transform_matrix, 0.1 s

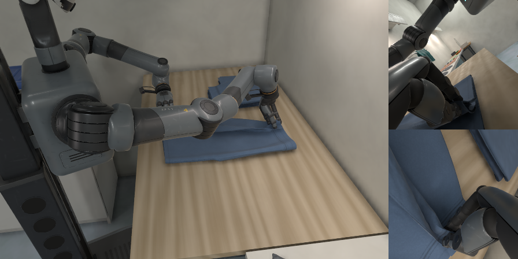R 739 -64 42, 15 -52 -84, 34 83 -45, 1, tips 17 33 125, 24 50 125, 6 51 125, -13 48 121. L 369 145 49, -13 -55 -83, 19 81 -56, 0, tips 14 -36 123, 24 -50 125, 6 -51 125, -13 -48 121. Base. Camera 76 -790 705, 33 74 -58, 90 -44 -4
right matrix: -0.927 0.343 0.148 0.739 0.223 0.825 -0.519 -0.064 -0.300 -0.449 -0.842 0.042; gripper: 0.001; thumb: 0.017 0.033 0.125; index: 0.024 0.050 0.125; middle: 0.006 0.051 0.125; ring: -0.013 0.048 0.121
left matrix: -0.974 0.190 -0.126 0.369 0.228 0.805 -0.547 0.145 -0.003 -0.562 -0.827 0.049; gripper: 0.000; thumb: 0.014 -0.036 0.123; index: 0.024 -0.050 0.125; middle: 0.006 -0.051 0.125; ring: -0.013 -0.048 0.121
base: 0.000 0.000 0.000

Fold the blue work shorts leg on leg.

right matrix: -0.926 0.345 0.150 0.740 0.217 0.815 -0.538 -0.061 -0.308 -0.466 -0.830 0.040; gripper: 0.000; thumb: 0.021 0.065 0.111; index: 0.022 0.033 0.117; middle: 0.006 0.042 0.120; ring: -0.012 0.048 0.120
left matrix: -0.974 0.189 -0.128 0.371 0.228 0.802 -0.553 0.154 -0.002 -0.567 -0.824 0.042; thumb: 0.020 -0.064 0.111; index: 0.022 -0.032 0.116; middle: 0.006 -0.042 0.120; ring: -0.012 -0.048 0.120
